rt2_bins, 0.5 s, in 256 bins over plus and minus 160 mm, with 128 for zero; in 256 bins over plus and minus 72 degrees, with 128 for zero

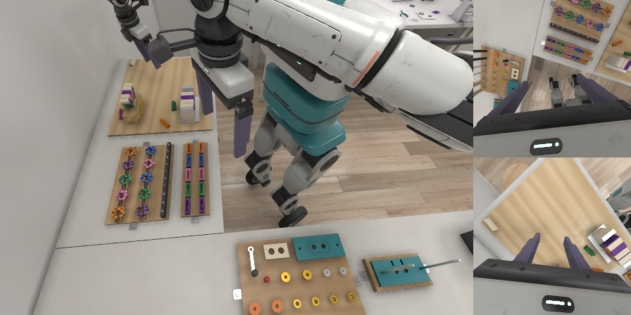R 414 -500 975, -18 -5 -98, -26 97 0, 62. L 422 123 1168, 0 0 -100, 0 -100 0, 128. Base. Camera 572 408 1532, -31 -47 -83, -85 52 2

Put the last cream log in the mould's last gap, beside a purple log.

0 142 66 113 133 111 96 131 128 128 128 128 128 128 0 128 128 128
